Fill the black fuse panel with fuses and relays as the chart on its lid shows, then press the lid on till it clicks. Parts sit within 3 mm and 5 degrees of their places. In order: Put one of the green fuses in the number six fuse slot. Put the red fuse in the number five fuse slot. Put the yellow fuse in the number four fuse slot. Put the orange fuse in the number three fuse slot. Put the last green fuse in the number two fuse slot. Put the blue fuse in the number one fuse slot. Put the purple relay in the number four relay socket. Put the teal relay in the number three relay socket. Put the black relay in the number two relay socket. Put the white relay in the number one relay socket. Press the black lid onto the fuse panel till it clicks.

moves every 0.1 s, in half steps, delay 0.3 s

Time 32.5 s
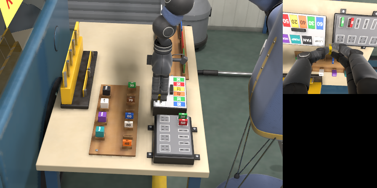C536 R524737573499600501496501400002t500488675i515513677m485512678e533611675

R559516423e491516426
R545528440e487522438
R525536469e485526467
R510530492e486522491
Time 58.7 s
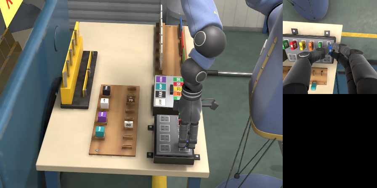C536 R542745524500600500497500400002t500488676i515513677m485512678e533618626

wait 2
R500498502
hold
R502498502
hold
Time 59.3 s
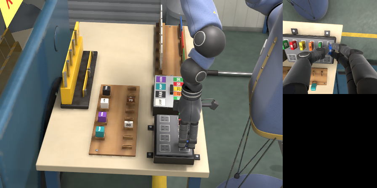C536 R542745524500600500497500400002t500488676i515513677m485512678e533619627

hold
R502502502500498500500
R502506504500496500500
R502508502
R502510500
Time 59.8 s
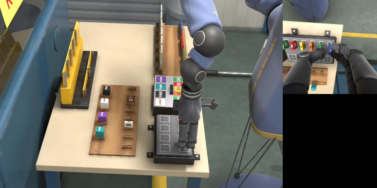C536 R542745524501600500497500400002t500488676i515513677m485512678e533619627

R502512500
R502514502
R502518502
R502524502
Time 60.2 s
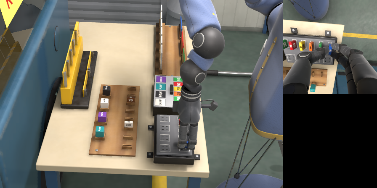C536 R542747525501600500499500400002t500488676i515513677m485512678e532620627

R502526502
R502528500
hold
hold
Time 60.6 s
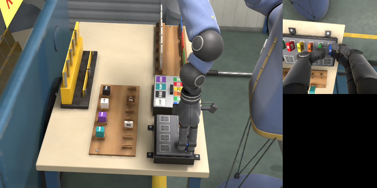C536 R542749525501600500499500400002t500488675i515513677m485512678e531622627

R500510500502500500500e504500496
R500498500
R502496500
hold
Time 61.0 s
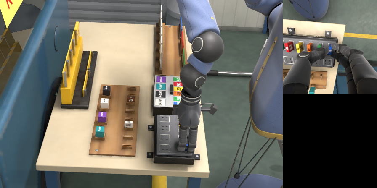C536 R542750525500600499499499400002t500488675i515513677m485512677e531622626

hold
Rt500517492i500487495m500486494
Rt500499500i500499500m500499500
Rt500498500i500501500m500501500
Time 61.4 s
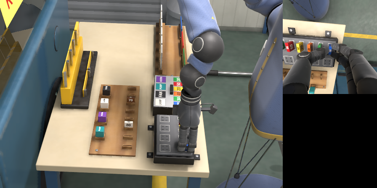C536 R542750525500600500499500400002t500488675i515513677m485512677e532621626

Rt500498500i500503500m500502500
R500498502t500497500i500503500m500503500
hold
Rt500497500i500501500
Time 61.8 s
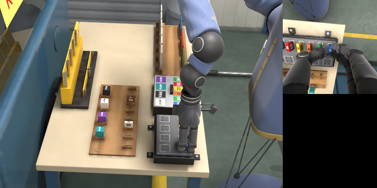C536 R542749525500600500499500400006t500486676i515514678m485514678e532621626

Rt500497500
R502492502t500496500
R502484502i500499500
R498474502t500496501
R490464506
